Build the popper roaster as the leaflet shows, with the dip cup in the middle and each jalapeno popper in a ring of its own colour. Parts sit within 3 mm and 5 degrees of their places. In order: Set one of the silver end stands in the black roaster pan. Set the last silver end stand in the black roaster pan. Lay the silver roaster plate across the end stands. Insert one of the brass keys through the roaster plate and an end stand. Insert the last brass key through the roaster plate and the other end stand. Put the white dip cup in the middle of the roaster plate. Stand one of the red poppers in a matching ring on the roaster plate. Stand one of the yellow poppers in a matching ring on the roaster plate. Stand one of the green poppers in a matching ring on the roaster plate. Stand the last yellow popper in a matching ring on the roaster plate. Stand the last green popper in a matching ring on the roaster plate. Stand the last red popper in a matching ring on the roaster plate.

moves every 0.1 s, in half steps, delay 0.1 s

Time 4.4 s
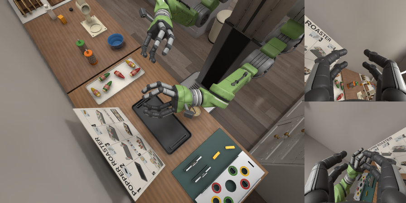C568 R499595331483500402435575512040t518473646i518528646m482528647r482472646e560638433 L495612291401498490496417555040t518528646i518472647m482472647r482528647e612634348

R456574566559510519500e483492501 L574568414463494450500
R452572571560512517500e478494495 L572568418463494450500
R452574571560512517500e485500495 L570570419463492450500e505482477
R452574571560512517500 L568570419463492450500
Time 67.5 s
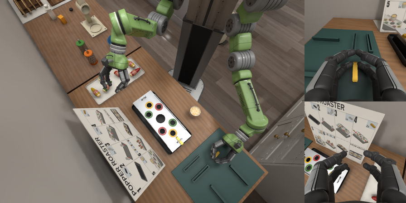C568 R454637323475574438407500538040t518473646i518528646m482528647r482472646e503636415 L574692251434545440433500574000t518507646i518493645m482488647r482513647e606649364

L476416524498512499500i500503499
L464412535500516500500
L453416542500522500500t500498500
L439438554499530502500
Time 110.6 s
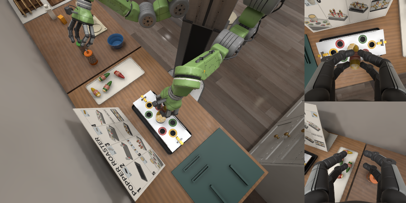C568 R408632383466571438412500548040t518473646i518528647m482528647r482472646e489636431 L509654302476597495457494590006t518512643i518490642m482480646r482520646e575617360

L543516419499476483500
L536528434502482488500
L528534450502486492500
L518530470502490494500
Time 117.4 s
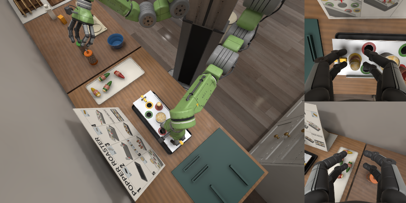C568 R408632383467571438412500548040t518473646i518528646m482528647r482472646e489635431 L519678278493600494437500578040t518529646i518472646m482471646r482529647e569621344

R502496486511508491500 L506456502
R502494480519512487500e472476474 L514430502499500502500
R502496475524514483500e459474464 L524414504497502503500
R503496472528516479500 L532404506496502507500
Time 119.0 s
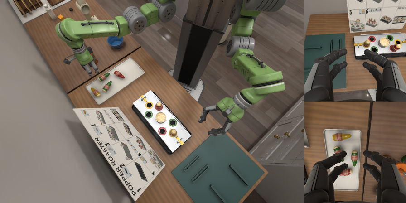C568 R408670366493600494433500575041t518472646i518528647m482528647r482471647e475626410 L556649282446576464445501584041t518529646i518472646m482471646r482529647e600635372

R501574496501502498500 L516502503494502511500
R501550498 L508500502
R500530500500500500500
R502512501
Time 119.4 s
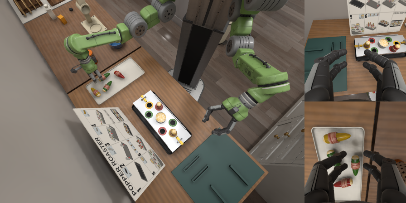C568 R408685365495600495434501575041t518472646i518528647m482528647r482471647e475632410 L558649283440571462446500584041t518529646i518472646m482471646r482529647e602638376

hold
hold
R502498501
hold
hold
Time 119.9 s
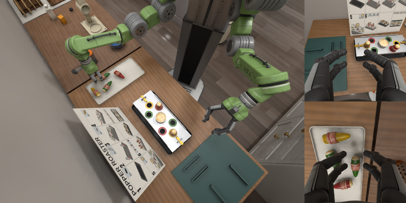C568 R408686365495600495434500575041t518472646i518528647m482528647r482471647e476633410 L559649283441571462446500584041t518529646i518472646m482471646r482529647e602638376

hold
hold
hold
R501498503
hold
R499498502
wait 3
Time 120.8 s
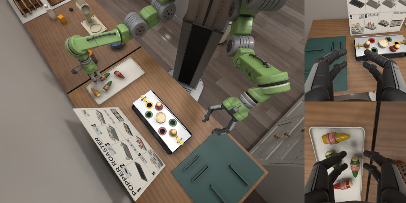C568 R408686365495600495434500575041t518472646i518528646m482528647r482471647e475633410 L559649283441571462446500584041t518529646i518472646m482471646r482529647e602638376

R504512501
R506524502500502500500
R504532501
R504532501t500502500i500497500m500497500r500503500
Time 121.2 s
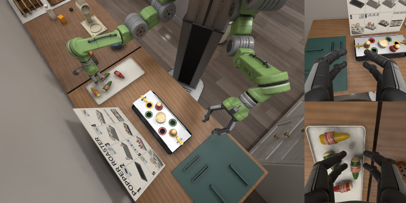C568 R408689365495600495435500576041t518472646i518528646m482528647r482471647e476634410 L559649283441571462446500584041t518529646i518472646m482471646r482529647e602638376

R502524501t500508500i500492500m500492500r500508500
R501516503t500511500i500488500m500488500r500512500
R501506503t500511500i500489500m500489500r500511500
Rt500502500i500496499m500496499r500504499
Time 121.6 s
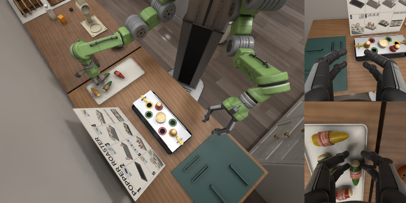C568 R408695365495600495435500576023t518481646i518520647m482521647r482478647e476636410 L558649283441571462446500584041t518529646i518472646m482471646r482529647e602638376

R504502501t500502498i500494497m500492496r500509496
Rt500503498i500492496m500487495r500513495
Rt500504498
Rm500488496
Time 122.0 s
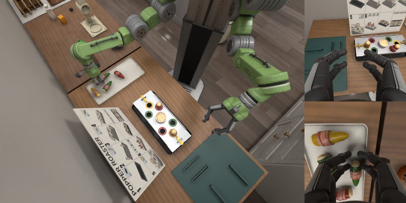C568 R408695365495600495435500576011t518485645i518511644m482520646r482480646e476637410 L559649283441571462446500584041t518529646i518472646m482471646r482529647e602638376

hold
hold
hold
R501478503
R501456503
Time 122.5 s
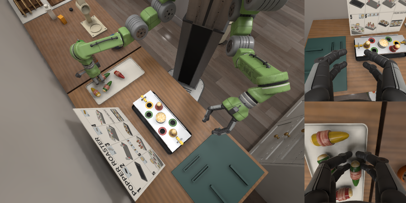C568 R408695365495600495435500576007t518486644i518509643m482520646r482480646e476637410 L559649283441571462446500584041t518529646i518472646m482471646r482529647e602638376

R500438500
R502432501
R507426498499498502500
R515424492499494502500
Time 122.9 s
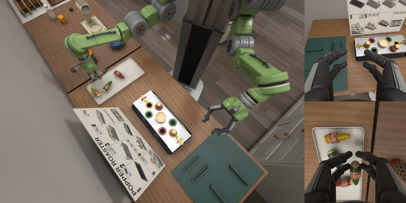C568 R408681365494600495435500576007t518486644i518509643m482520646r482480646e476632410 L558649283441571462446500584041t518529646i518472646m482471646r482529647e602638376

R526414485494488504500
R536408478492482506500e519476500
R548416469487476506500
R556432463484472505500
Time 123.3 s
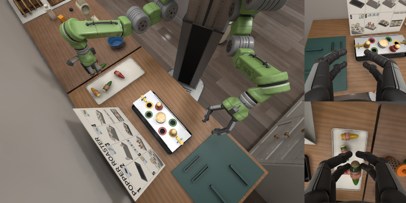C568 R413665362491599491428500570006t518486644i518509643m482520646r482480646e479626410 L558649283441571462446500584041t518529646i518472646m482471646r482529647e602638376

R561458461482470503500
R561480459479470502500
R562494457477470499500
R561498459479470500500 L501500503
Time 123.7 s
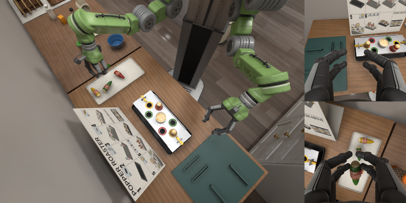C568 R427655351492596473414507550006t518486644i518509643m482520646r482480646e486626412 L559649283441571462446500584041t518529646i518472646m482471646r482529647e602638376

R560498458479470500500
R559500460477470499500
R561500461477470499500
R561500459477470501500
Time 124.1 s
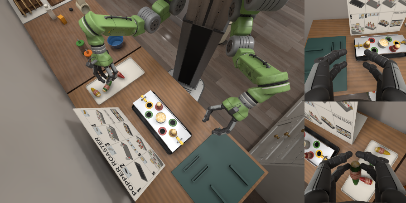C568 R439655342499591459405512530006t518486644i518509643m482520646r482480646e492630415 L559649283441571462446500584041t518529646i518472646m482471646r482529647e602638376

R560500458477470501500
R559500460479470500500
R559500460479470500500
R560500458477470499500
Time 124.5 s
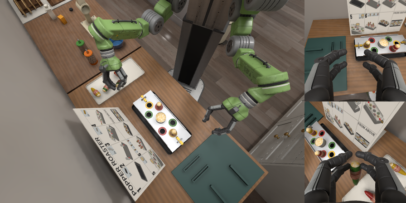C568 R454654331510582444401514502006t518486644i518509643m482520646r482480646e496634417 L559649283441571462446500584041t518529646i518472646m482471646r482529647e602638376

R560500458477470499500
R559500460477472499500
R557500459477472501500
R558500458477470501500
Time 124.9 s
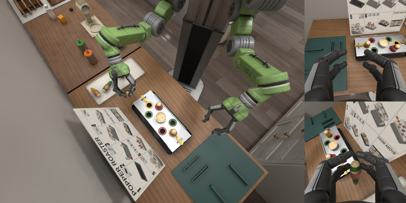C568 R467655321524572435403513478006t518486644i518509643m482520646r482480646e499638417 L559649283441571462446500584041t518529646i518472646m482471646r482529647e602638376

R560500458479470500500
R559500460479470500500
R557500459477470501500
R555502459477470501500
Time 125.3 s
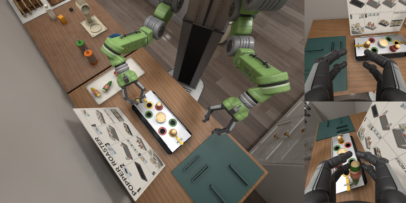C568 R481655311539561431411507455006t518486644i518509643m482520646r482480646e499641414 L559649283441571462446500584041t518529646i518472646m482471646r482529647e602638376

R552510462482474498500
R546520468484480497500
R529522480490486497500
R518518491494492498500
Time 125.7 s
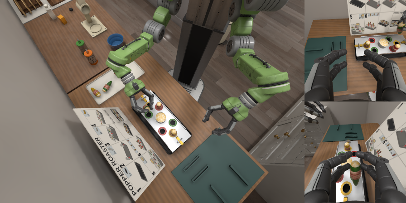C568 R492658303552551432421500439006t518486644i518509643m482520646r482480646e499643410 L559649283441571462446500584041t518529646i518472646m482471646r482529647e602638376

R507508498
Re495528490
hold
Re494522492
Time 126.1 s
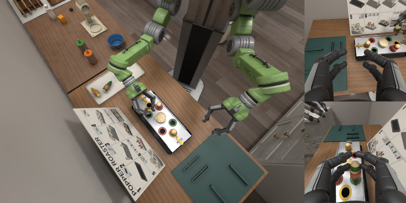C568 R493660302554550432422500437006t518486644i518509643m482520646r482480646e499645409 L559649283441571462446500584041t518529646i518472646m482471646r482529647e602638376

Re494520492
Re494520492
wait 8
R499498504
hold
hold
hold
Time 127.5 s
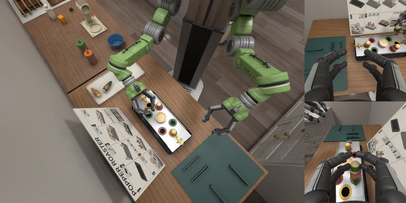C568 R493659302554550432422500438006t518486644i518509643m482520646r482480646e499645409 L559649283441571462446500584041t518529646i518472646m482471646r482529647e602638376

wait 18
R511512491
R521526481
R524534478500498500500
R521536481
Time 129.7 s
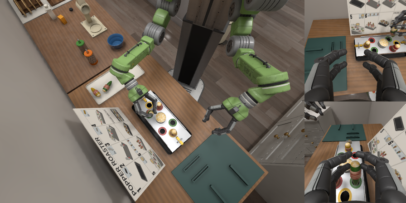C568 R495663299554550433422500437006t518486644i518509643m482520646r482480646e499646408 L559649283441571462446500584041t518529646i518472646m482471646r482529647e602638376

R508536496
R494532511
R491524516
R491518514
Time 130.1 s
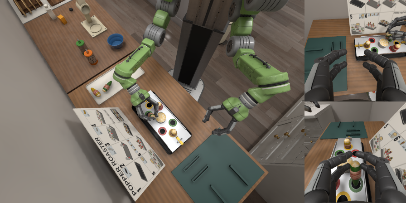C568 R497670298555550433423500437006t518486644i518509643m482520646r482480646e500648408 L559649283441571462446500584041t518529646i518472646m482471646r482529647e602638376

R489510513
R489502515
R486498519
R484500522
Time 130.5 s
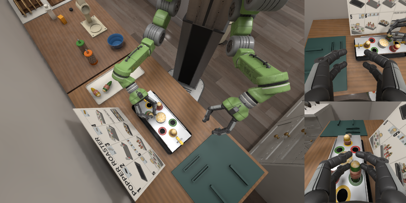C568 R494673301555550433422500437006t518486644i518509643m482520646r482480646e500649409 L559649283441571462446500584041t518529646i518472646m482471646r482529647e602638376

R487504521
R491508516
R495510509
R499510504
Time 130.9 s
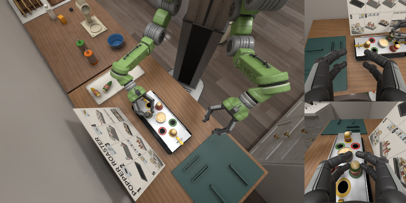C568 R491674305555550433422500437006t518486644i518509643m482520646r482480646e499649411 L559649283441571462446500584041t518529646i518472646m482471646r482529647e602638376

R499506502
hold
hold
hold
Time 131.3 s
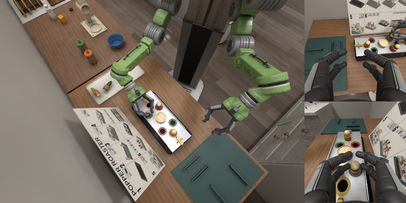C568 R491675305555550433422500437006t518486644i518509643m482520646r482480646e499650412 L559649283441571462446500584041t518529646i518472646m482471646r482529647e602638376

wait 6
Ri500501500r500511496
Rt500495501i500506502m500495498r500505498
Rt500489502i500515503m500504500r500497500
Rt500486503i500518504m500509501r500492501
R502500501t500490502m500509501r500492501
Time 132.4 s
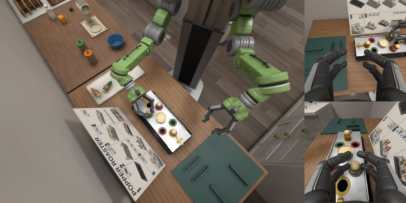C568 R491676305555550433422500437017t518481645i518514644m482521646r482479646e499650411 L559649283441571462446500584041t518529646i518472646m482471646r482529647e602638376

Ri500508501
Rm500502500
Rr500499500
hold
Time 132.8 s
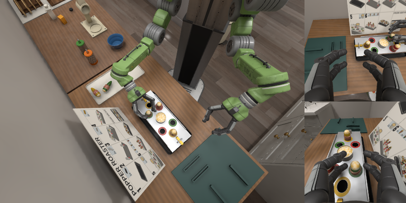C568 R491676305555550433422500437041t518472647i518528647m482529647r482471647e499650411 L559649283441571462446500584041t518529646i518472646m482471646r482529647e602638376

hold
R497480503
R489462507501500503500
R463462518510494509500
R431474531515488518500
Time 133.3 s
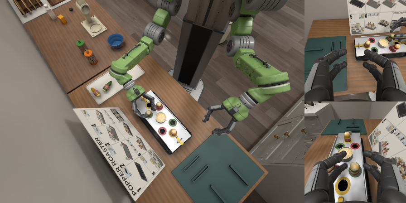C568 R490672305554551433422499437041t518472647i518528647m482529647r482471647e499648411 L559649283441571462446500584041t518529646i518472646m482471646r482529647e602638376

R413486537518486523500
R408494540520486523500
R407496542522486524500
R407496542523486526500
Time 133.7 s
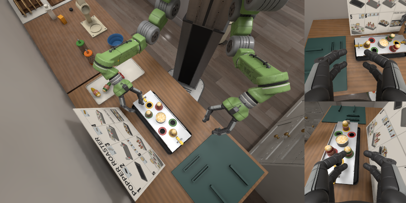C568 R473669313551566445429497430041t518472647i518528647m482529647r482471647e490641405 L559649283441571462446500584041t518529646i518472646m482471646r482529647e602638376

R407496542521486526500
R407496542521486526500
R408498540521486526500
R408500540521486526500
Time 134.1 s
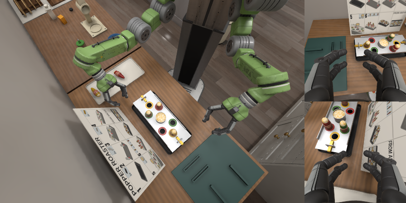C568 R454669321544580460437497423041t518472647i518528647m482529647r482471647e479631400 L559649283441571462446500584041t518529646i518472646m482471646r482529647e602638376

R409510540521486526500e457478476 Le501498498
R414522540519486525500
R419536537516488522500
R426544533513490519500
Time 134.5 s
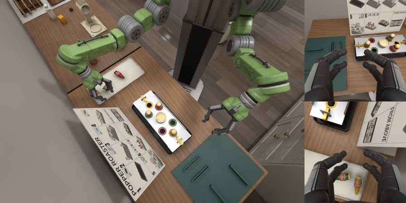C568 R431672332530593480447499415041t518472647i518528647m482529647r482471647e469626395 L559649283441571462446500584041t518529646i518472646m482471646r482529647e602638376

R441550527510492516500
R458546520506494513500
R475534513503496509500
R487522508502498507500
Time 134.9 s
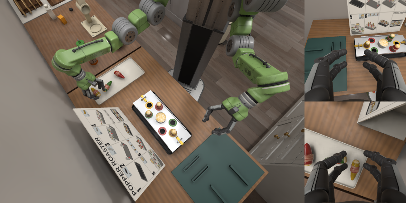C568 R417682338521597489453500412041t518472647i518528647m482529647r482471647e464627393 L558649283441571462446500584041t518529646i518472646m482471646r482529647e602637376

hold
hold
R502500501
hold
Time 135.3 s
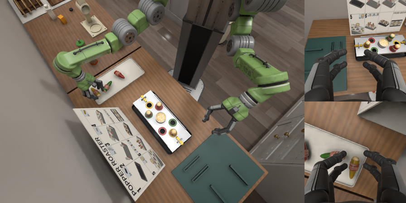C568 R415685339519598490454500411041t518472647i518528647m482529647r482471647e463629393 L559649283441571462446500584041t518529646i518472646m482471646r482529647e602637376

hold
hold
hold
R504498501
hold
R504498501
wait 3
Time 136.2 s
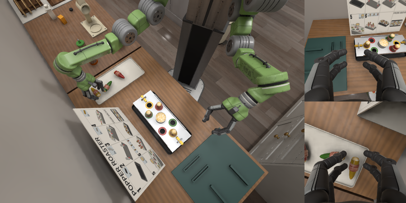C568 R415685339519598490454500411041t518472647i518528647m482529647r482471647e463629393 L559649283441571462446500584041t518529646i518472646m482471646r482529647e602637376

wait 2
R504510501500502500500e501494498 Le499488502
R504524501
R504532501
R503534503t500504500i500497500m500497500r500503500
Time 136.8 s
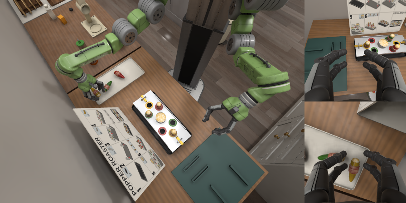C568 R415689339519598490453500412041t518472647i518528647m482529647r482471647e463628393 L559649283440571462446500584041t518529646i518472646m482471646r482529647e602636377

R502524501t500509500i500492500m500492500r500509500
R502514501t500513500i500488500m500488500r500512500
R502506501t500506500i500489500m500489500r500511500
Rt500505500i500495500m500501500r500500499
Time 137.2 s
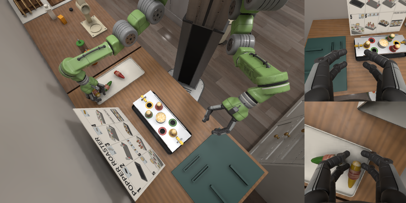C568 R415694338519598490453500412022t518482647i518520647m482523647r482477647e464630394 L559649283441571462446500584041t518529646i518472646m482471646r482529647e602636377

Rt500502499m500496498r500505498
R501502503t500505498i500496498m500491497r500510497
Rt500508497i500491496m500485496r500515496
Rt500508497i500489495m500484495r500517495
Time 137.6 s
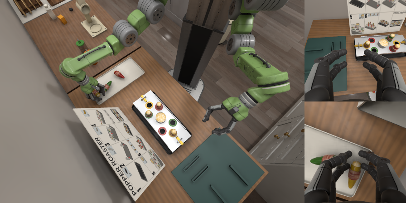C568 R415694338519598490453500412012t518486646i518515646m482522647r482478647e464630393 L559649283441571462446500584041t518529646i518472646m482471646r482529647e602636377

Ri500492497m500484495
Rt500503499m500485495r500515495
hold
hold
R504478501
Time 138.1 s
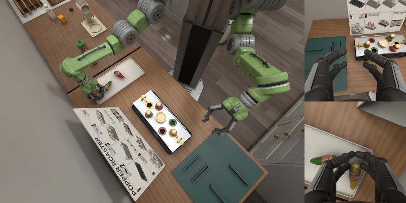C568 R415694339519598490453500412000t518493644i518507642m482520646r482481646e464631394 L559649283441571462446500584041t518529646i518472646m482471646r482529647e602636377

R504456501
R501440503
R503432503
R508426501
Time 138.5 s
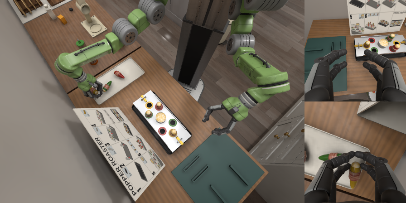C568 R415685339518598490453500412000t518493644i518507642m482520646r482481646e464628394 L559649283441571462446500584041t518529646i518472646m482471646r482529647e602636377

R516426497499500496500
R527418494497502491500
R541410490494502487500e504456499
R559416487490502484500e503476499 Le499502496
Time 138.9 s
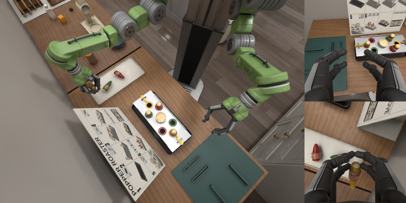C568 R419668337522597488452500412000t518493644i518507642m482520646r482481646e464620394 L558649283441571462446500584041t518529646i518472646m482471646r482529647e602636377

R574430484490504480500
R588458480487504475500
R598478477484504472500
R603494474484504472500
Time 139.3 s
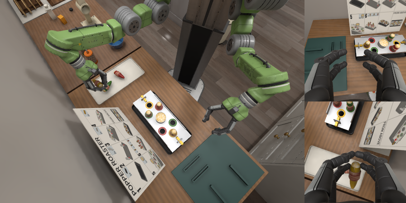C568 R436655333536591478449499414000t518493644i518507642m482520646r482481646e470615396 L559649283441571462446500584041t518529646i518472646m482471646r482529647e602636377

R603500474484504472500
R604502477483506469500e543516524 Le501502498
R605502475483506469500
R603502474482504471500
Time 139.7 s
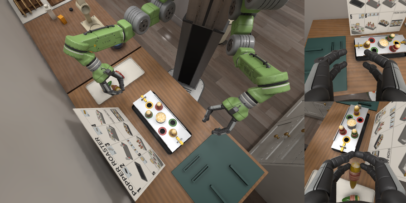C568 R459654327552578465446499416000t518493644i518507642m482520646r482481646e479619401 L559649283441571462446500584041t518529646i518472646m482471646r482529647e602637377

R603504474482504471500
R602504476482504471500
R598506477481504473500
R582512480485504476500
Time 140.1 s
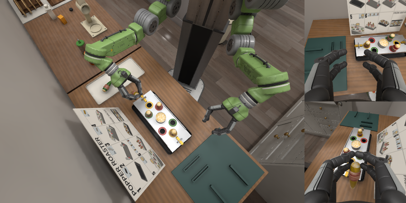C568 R481655320565561455443499418000t518493644i518507642m482520646r482481646e490626406 L559649283441571462446500584041t518529646i518472646m482471646r482529647e602637377

R564522485489504482500
R541524490493502489500
R522520497
R510512501
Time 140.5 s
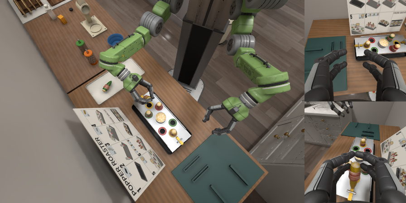C568 R494659317570551449441500419000t518493644i518507642m482520646r482481646e496632410 L559649283441571462446500584041t518529646i518472646m482471646r482529647e602637377

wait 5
R499498502
hold
R499498502
hold
hold
